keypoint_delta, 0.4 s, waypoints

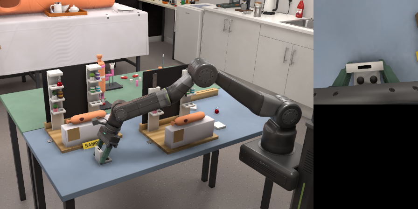R -219 824 1320, -39 89 -24, -52 0 85, 57. Base. Camera 1607, 1 40 92, 100 -3 0

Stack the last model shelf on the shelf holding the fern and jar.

R501482500495500508505500494 B500500500
